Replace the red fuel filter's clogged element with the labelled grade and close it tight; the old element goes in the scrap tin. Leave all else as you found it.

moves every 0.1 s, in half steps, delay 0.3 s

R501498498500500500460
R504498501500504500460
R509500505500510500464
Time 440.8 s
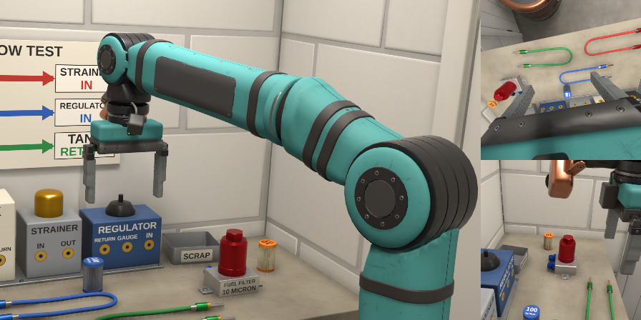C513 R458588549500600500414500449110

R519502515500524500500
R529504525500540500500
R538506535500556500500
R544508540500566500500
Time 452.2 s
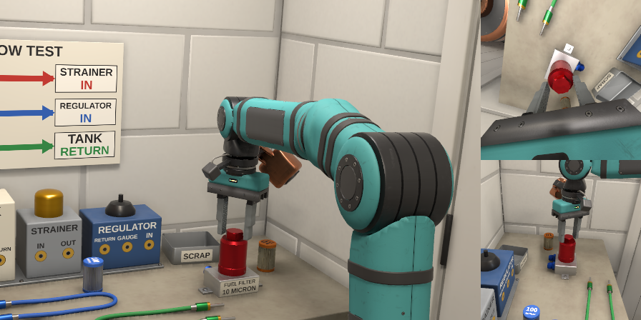C513 R506617597500600501428499569046

R501498498500636500500
R501498498500630500500
R500496497500590500500
R500496497500546500500
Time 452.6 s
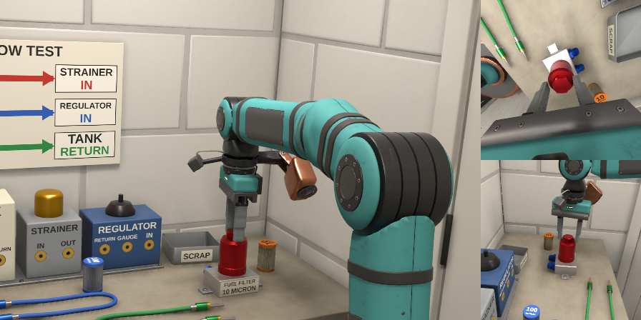C513 R506617597500600500492500600046

hold
hold
hold
R500498497500496500469
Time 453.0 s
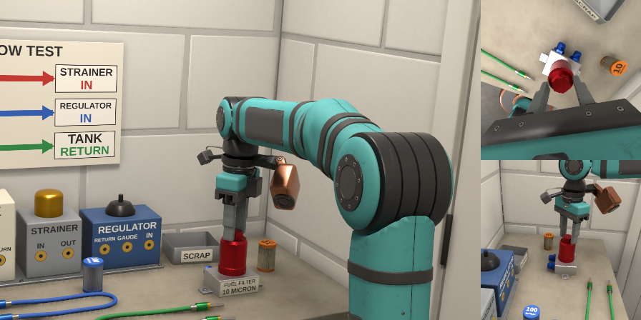C513 R506617597500600500541500591046

R500498497500490500500
R500498497500472500500
R500498497500450500500
R500498497500418500500
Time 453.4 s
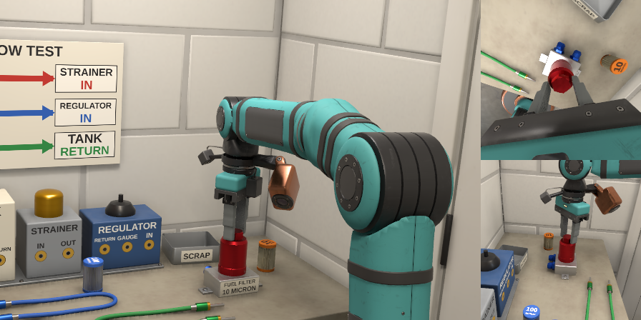C513 R506617597500600500541500591031

R500498497500388500500
R500498497500370500500
R500498497500364500500
R498498496500362500500
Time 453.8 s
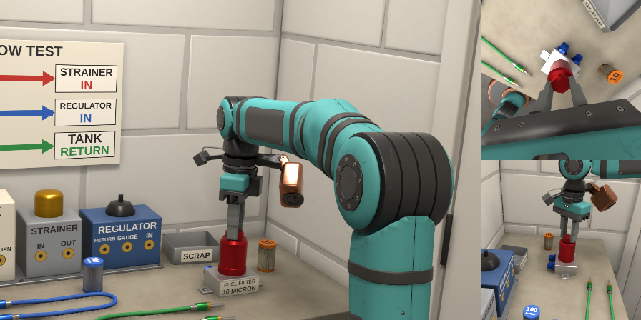C513 R506617597500600500508500600031

R498498496500362500500
R498498496500362500500
R499498494500362500500
R499498494500360500500
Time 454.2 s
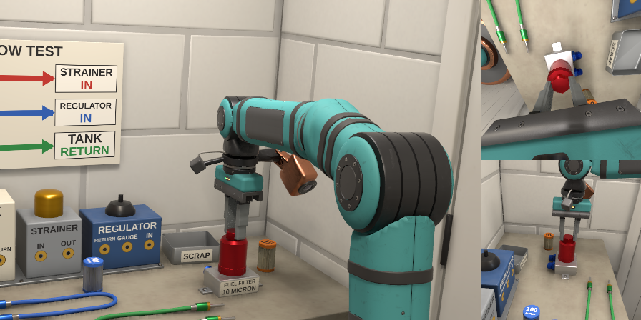C513 R506617597500600500432500574031

R501498496500360500500
R501498496500362500500
R501496496500362500500
R501496496500362500500
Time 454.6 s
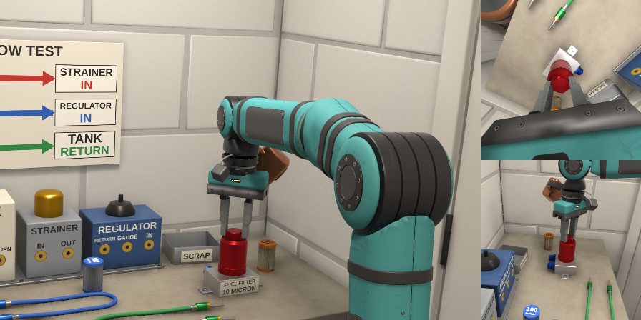C513 R506617597500600500400500499031

R501496496500362500500
R501496496500362500500
R501496496500362500500
R501496496500360500500
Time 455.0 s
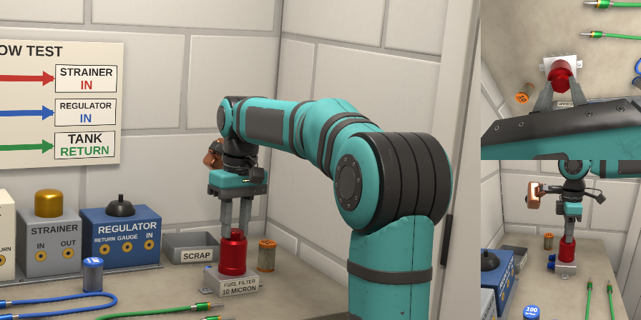C513 R505617597500600500433500425031

R501496496500360500500
R501496496500362500500
R501496496500362500500
R501496496500362500500
